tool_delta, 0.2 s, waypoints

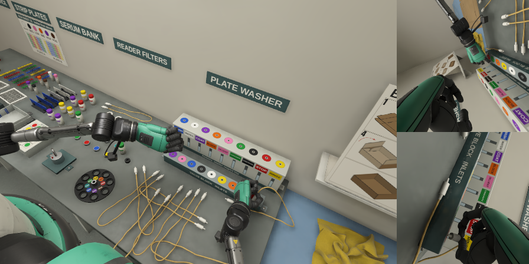R 258 683 402, 88 34 34, -35 -3 94, 0, tips 17 38 107, 24 51 108, 6 44 66, -10 42 59, -21 41 54. L -30 513 491, 67 33 66, -71 1 71, 6, tips 17 -32 106, 18 -62 108, 6 -44 74, -10 -40 66, -21 -39 59. Base. Camera 754, 5 70 71, 100 -7 0

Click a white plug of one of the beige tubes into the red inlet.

R502499500t501510494i497493494m500500498r499501498l500501498 Lt500500500i500500500m499500500r500500500l500500500 B500500500
